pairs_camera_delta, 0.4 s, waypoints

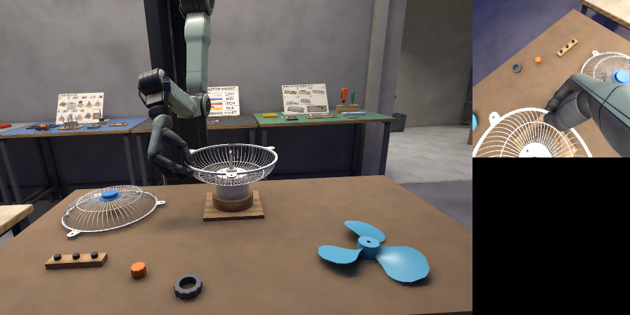R -127 32 743, 75 65 9, -62 74 -25, 0, tips 20 45 149, 26 61 150, 6 64 149, -16 62 145. Base. Camera 390, -4 -96 -29

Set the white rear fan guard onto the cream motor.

position x=+0 y=+2 z=+1 rotation rx=+0.0 ry=+0.1 rz=-0.1 thumb thumb_x=+4 thumb_y=+21 thumb_z=-7 index index_x=+0 index_y=-11 index_z=-4 middle middle_x=+0 middle_y=-4 middle_z=-2 ring ring_x=+1 ring_y=-4 ring_z=-2 | base forward=+0 left=+0 turn_left=+0.0
